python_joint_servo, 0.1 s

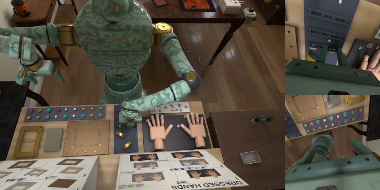R joints 141 70 -93 129 -110 134 -167, 368 -294 1045, 0 0 -100, 0 -100 0, 110. L joints 108 22 -105 99 118 -91 105, 503 68 816, 0 0 -100, -3 100 0, 32. Torso joints 205. Base. Camera 784 75 1682, -47 7 -88, 5 100 5
right.servo_j([2.460, 1.221, -1.626, 2.243, -1.918, 2.344, -2.921])
right.gripper.move(0.110)
left.servo_j([1.889, 0.389, -1.833, 1.737, 2.059, -1.580, 1.832])
left.gripper.move(0.032)
torso.move(0.205)
base.move(0.000, 0.000, 0.000)

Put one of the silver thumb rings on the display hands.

left.servo_j([1.876, 0.387, -1.836, 1.731, 2.043, -1.572, 1.827])
